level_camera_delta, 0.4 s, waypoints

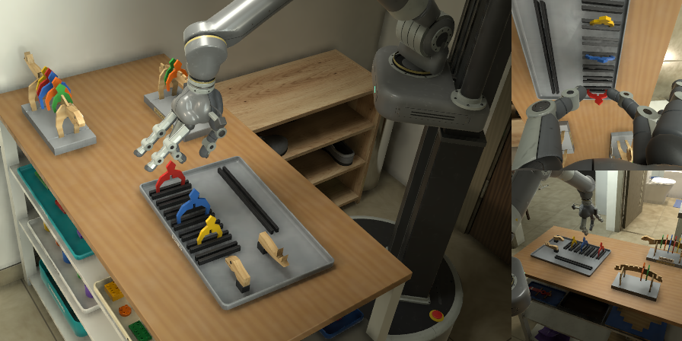R -61 946 1254, -6 100 -3, -85 -7 -52, 35, tips 0 -30 175, 30 124 157, 0 28 178, -30 123 158. Camera 1127, 6 62 78, 100 -9 0

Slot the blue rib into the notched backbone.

R508531454499499500500t500501500i500500500m500499500r500501499
